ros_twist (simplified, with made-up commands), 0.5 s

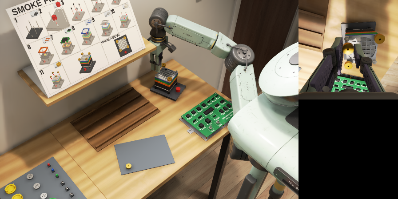R 783 -51 156, -1 0 -100, 31 -95 0, 20. Base. Camera -129 732 1164, 54 -44 -71, -62 -78 1

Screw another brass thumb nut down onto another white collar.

twist: {linear: {x: 0.004, y: 0.003, z: -0.011}, angular: {x: 0.00, y: 0.00, z: 0.00}}
gripper: {position: 0.014}
cmd_vel: {linear: {x: 0.000, y: 0.000}, angular: {z: 0.000}}
